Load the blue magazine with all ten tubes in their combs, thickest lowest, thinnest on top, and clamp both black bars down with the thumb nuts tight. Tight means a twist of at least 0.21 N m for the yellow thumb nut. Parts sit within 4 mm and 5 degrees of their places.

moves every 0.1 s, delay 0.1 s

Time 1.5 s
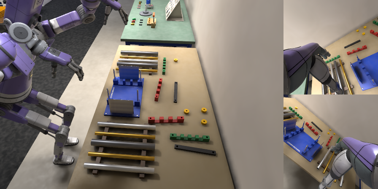C543 R418617408500600500600500504096t515488623i521606624m504606625r487607622e342593357 L461601508500600500400500496096t515512623i521394624m504394625r487393622e409605553

hold
Lm500502500
Li498500500m500519499r500511501
Li496500500m500544485r500542494
Li495500500m502555462r502563467
Lm502541456r503551448
Li498500500m502518469r503524456
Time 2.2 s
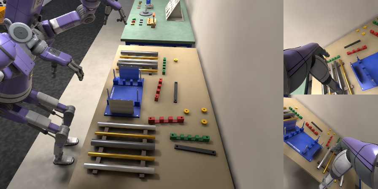C543 R418617408500600500600500504096t515488623i521606624m504606625r487607622e342593357 L461601508500600500400500496076t515512623i517395624m505447599r488449603e409605553

Lr501504478
Lm500501494r500501493
Lm500500495r500499496
Rm500498500 Lr500499497
Ri498500500m500481499r500489501
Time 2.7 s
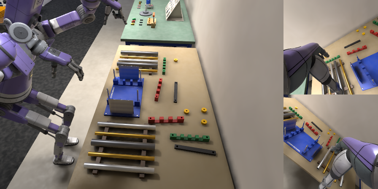C543 R418618408500600500600500504096t515488623i521606624m504606625r487607622e342593357 L461601508500600500400500496072t515512623i516394624m506456575r490460567e409605553

Ri496500500m500456485r500458494
Ri495500500m502445462r502437467
Rm502459456r503449447
Ri498500500m502482469r502477457
Rr501496479
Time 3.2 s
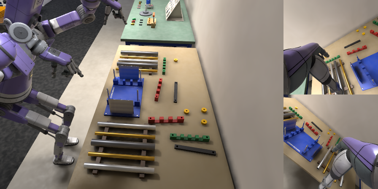C543 R418618408500600500600500504072t515488623i516604624m506545585r490540580e342593357 L461601508500600500400500496072t515512623i516394624m506456574r490460566e409605553

Rm500499494r500499493
Rm500500495r500500495
R500498500 L500497500
R499492500r500501498e498491501 L499491500e499492499
R499484500e496482501 L499483500e498485499
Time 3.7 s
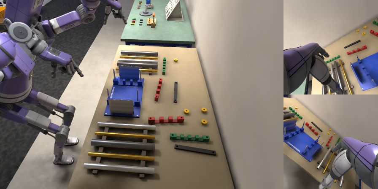C543 R418617408500600500600500504072t515488623i516605624m506544574r490540566e342593357 L461600508500600500400500496072t515512623i515394624m506456574r490460566e409604553

R499478500500500499500e495475502 L499477500500500499500e498480498
R500473500e495471503 L499473500e498476496
R500472500e495471504 L499473500e497476495
R500478500e496476503 L500478500e498480496
R500483500e497480501 L500482500e498483498
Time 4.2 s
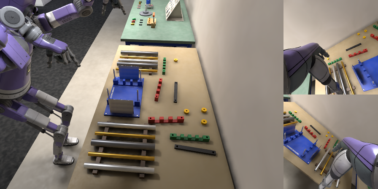C543 R418603408501600500600499504072t515488623i516605624m506544574r490540566e340580359 L461586508501600500400501496072t515512623i515394624m506456574r490460566e408593551

R500483500e497480501 L500483500e498484498
R500481500e497478501 L500481500e498483497
R500481500e497477501 L500481500e498483497
R500481500e496476501 L500482500e498483497
R500481500e496475501 L501482500e497483496
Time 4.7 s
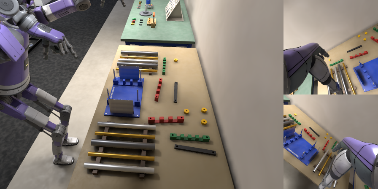C543 R418593408501600500600499504072t515488623i516605624m506544574r490540566e338568360 L461576508501600500400501496072t515512623i515394624m506456574r490460566e407583550

R501487500e498477500 L502488500e497486498
R502494500500500501500e499483500 L502495500500500501500
R501500500 L502501500
hold
R500499500
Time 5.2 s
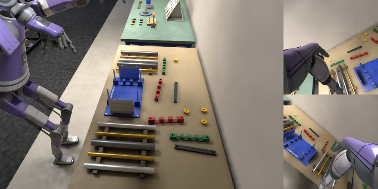C543 R419589408500600500600500504072t515488623i516605624m506544574r490540566e337558360 L462573508500600500400500496072t515512623i515394624m506456574r490460566e406577549

L499498500
hold
B504499497
B516496489
B531493480
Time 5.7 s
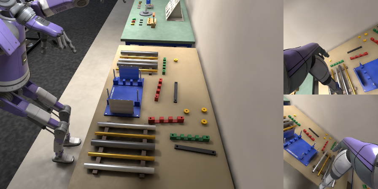C543 R419589407500600500600500503072t515488623i516605624m506544574r490540566e337558360 L462572507500600500400500497072t515512623i515394624m506456574r490460566e407578548

B543490472
B549488468
B546489469
B535492476
B521495485
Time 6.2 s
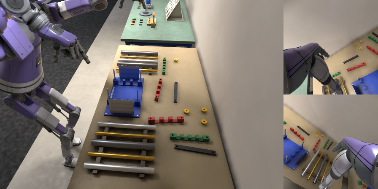C543 R436589391500600500600500492072t515488623i516605624m506544574r490540566e347558354 L490573486499600500400499508072t515512623i515394624m506456574r490460566e435578534

hold
hold
hold
hold
hold
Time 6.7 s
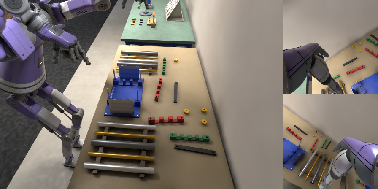C543 R435589389500600500600500491072t515488623i516605624m506544574r490540566e349558352 L491572483500600500400500509072t515512623i515394624m506456574r490460566e442577530

hold
hold
hold
hold
hold
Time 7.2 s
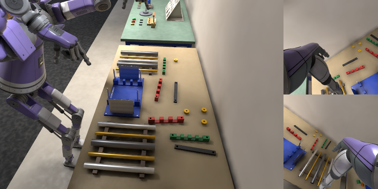C543 R436589389500600500600500491072t515488623i516605624m506544574r490540566e349558352 L492572483500600500400500509072t515512623i515394624m506456574r490460566e442577530

hold
R500500498501501500500
R500502495502503500500
R501503491504506500500
R501504487506508500500e496509496
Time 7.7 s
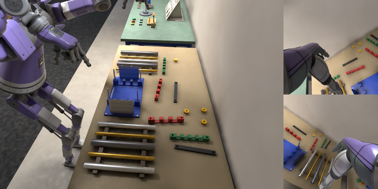C543 R436589388500600502599500488072t515488623i516605624m506544574r490540566e349559352 L492572483500600500400500509072t515512623i515394624m506456574r490460566e442577530

R501507483508510501500e496512495
R502510481510512501500e497516494
R503512479511513502500e498519493
R503516478512514502500e499523492
R504520478513516503500e500524492
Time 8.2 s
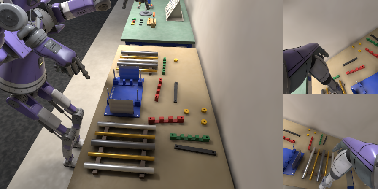C543 R437594378500598521594507467072t515488623i516605624m506544574r490540566e347567349 L492572483500600500400500509072t515512623i515394624m506456574r490460566e442578530

R506524480514516504500e504524493
R508528483515516505500e507528493
R509532486515516507500e510530493
R511535490514516508500e514530494
R514537496513515509500e519528495
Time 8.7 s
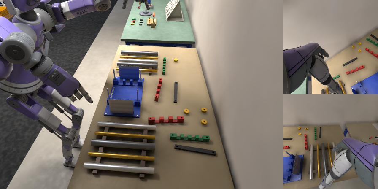C543 R442609370502588547579528445072t515488623i515605624m506544574r490540566e350582344 L492572483500600500400500509072t515512623i515394624m506456574r490460566e442577530

R516539502512514511500
R518540507511513512500e529526499
R519540511508512513500e531522501
R520537514505511513500e534516504
R520535517502511513500e536513506
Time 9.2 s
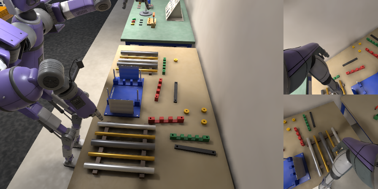C543 R451630373498577564554555436072t515488623i515605624m506544574r490540566e364596343 L492572483500600500400500509072t515512623i515394624m506456574r490460566e442577531

R519532519499510512500e537508508
R518529518495509512500e536502509
R518524515492509511500e537496511
R517520511490509510500e536492513
R515515507488509509500e533489514
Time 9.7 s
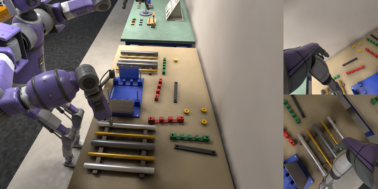C543 R461646382492579560528560425072t515488623i515605624m506544574r490540566e384599348 L492572483500600500400500509072t515512623i515394624m506456574r490460566e442577530

R515510503485509507500e531485515
R514506498483509505500e528483515
R513501494483509503500e525482515
R512496490483508501500e520481514
R511492488483508500500e517480514
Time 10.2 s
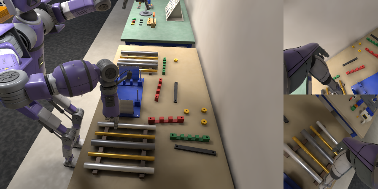C543 R469650380491593537508537408072t515488623i515606624m506544574r490540566e400591356 L492572483500600500400500509072t515512623i515394624m506456574r490460566e442578530

R510490486483508499500e514481513
R509489486485507498500e512483512
R508487486486506498500e508484510
R506486487488505497500e507484509
R505489489490504498500e504487507
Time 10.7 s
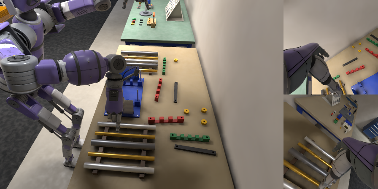C543 R474644372497600510495509401072t515488623i515606624m506544574r490540566e408581363 L492572483500600500400500509072t515512623i515394624m506456574r490460566e442577530

R504490492493503498500e504491506
R502494495495502499500e503496503
Re501499501
hold
hold
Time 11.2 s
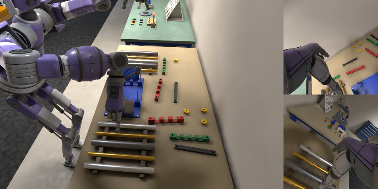C543 R475641368500600500491500400072t515488623i515606624m506544574r490540566e410577365 L492572483500600500400500509072t515512623i515394624m506456574r490460566e442577530

hold
R500509500t500503501i500498501 L500508504500496500500t500497501i500502501e499502508
R500521500500501500500t500508501i500492501 L500518509500492500500t500492501i500508501e498507516
R500536500t500511501i500488501 L500531516500487500500t500489501i500512501e496509525
R501546500t500512500i500489500 L500541521500482500500t500488500i500511500e492508533
R500552500t500512500i500493499 L500550526500478500500t500488500i500507499e489508537
